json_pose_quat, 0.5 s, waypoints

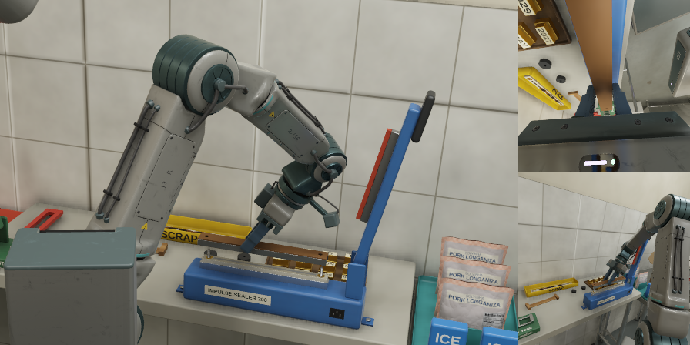R 363 -262 969, 19 51 -84, -94 35 0, 26. Base. Camera -885 -93 1602, 92 -13 -36, -12 -99 5
{"arm": {"position": [0.363, -0.262, 0.969], "rotation": [0.235, -0.545, 0.788, 0.163], "gripper": 0.026}, "base": [0.000, 0.000, 0.000]}

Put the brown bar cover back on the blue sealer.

{"arm": {"position": [0.360, -0.267, 0.959], "rotation": [0.233, -0.543, 0.791, 0.161], "gripper": 0.000}}
